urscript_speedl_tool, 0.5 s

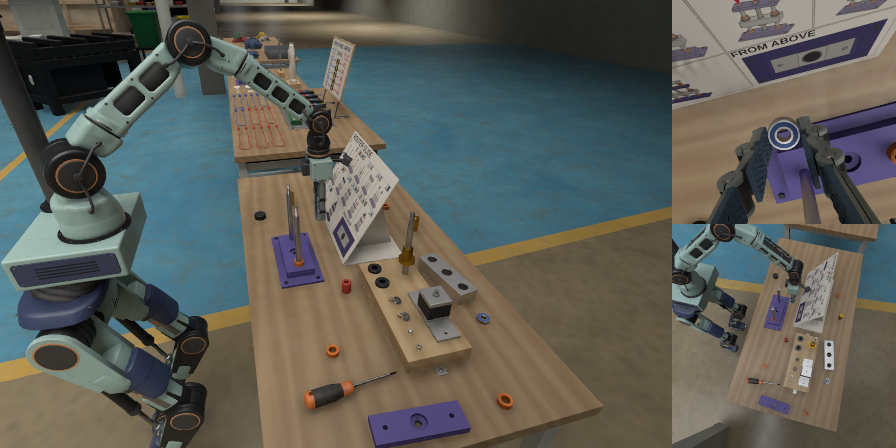R -47 582 1008, 0 100 0, 25 0 -97, 30. Base. Camera 699, 0 53 85, 100 0 0

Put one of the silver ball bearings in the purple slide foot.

speedl(in_tool([-0.078, 0.127, -0.037, 0.00, 0.00, 0.00]), a=5)
rq_move(222)
set_base([0.000, 0.000, 0.000])
